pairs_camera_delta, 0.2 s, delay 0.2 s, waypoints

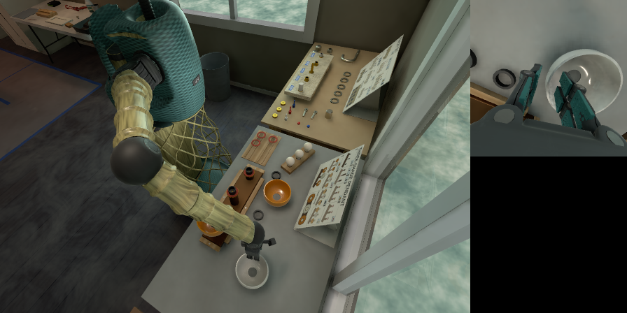R 85 414 1011, 10 60 79, -25 78 -57, 35. Base. Camera 1144, -10 -60 -80

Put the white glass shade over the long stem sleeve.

position x=+2 y=+16 z=+21 rotation rx=-0.1 ry=+0.2 rz=-0.1 | base forward=+0 left=+0 turn_left=+0.0
